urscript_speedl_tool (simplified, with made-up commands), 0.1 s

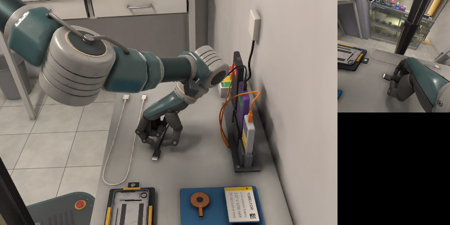R -59 585 598, -8 93 -36, -98 0 22, 10, tips 17 30 106, 18 64 108, 6 44 74, -10 41 66, -21 40 59. Base. Camera 597, -4 63 78, 100 6 0

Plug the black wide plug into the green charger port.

speedl(in_tool([-0.007, -0.002, 0.018, 0.00, 0.00, 0.00]), a=5)
rq_move(230)
set_thumb([0.000, 0.000, 0.000])
set_index([0.000, 0.000, 0.000])
set_middle([0.000, 0.000, 0.000])
set_ring([0.000, 0.000, 0.000])
set_little([0.000, 0.000, 0.000])
set_base([0.000, 0.000, 0.00])
